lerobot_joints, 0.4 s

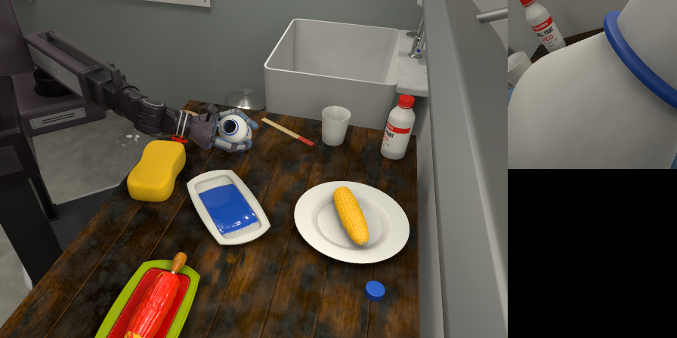R joints 73 44 39 67 -47 68, 410 -613 141, 84 -46 -29, -50 -44 -75, 23, tips 0 -39 145, 5 6 139, -7 9 140. Torso joints 532. Camera 11 -1362 741, 37 68 -63, 88 -48 1
{"j1.pos": 72.9, "j2.pos": 44.0, "j3.pos": 38.6, "j4.pos": 66.6, "j5.pos": -46.5, "j6.pos": 68.2, "grip.pos": 16, "thumb_x.pos": 0.0, "thumb_y.pos": -38.6, "thumb_z.pos": 145.5, "index_x.pos": 4.5, "index_y.pos": 5.7, "index_z.pos": 138.6, "middle_x.pos": -7.0, "middle_y.pos": 9.5, "middle_z.pos": 140.3, "t1.pos": 532.2}

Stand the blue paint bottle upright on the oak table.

{"j1.pos": 70.3, "j2.pos": 52.5, "j3.pos": 47.2, "j4.pos": 65.3, "j5.pos": -42.8, "j6.pos": 51.1, "grip.pos": 5, "thumb_x.pos": 0.0, "thumb_y.pos": -14.4, "thumb_z.pos": 138.7, "index_x.pos": -6.5, "index_y.pos": -3.4, "index_z.pos": 131.3, "middle_x.pos": 4.9, "middle_y.pos": -2.9, "middle_z.pos": 131.6, "t1.pos": 532.3}
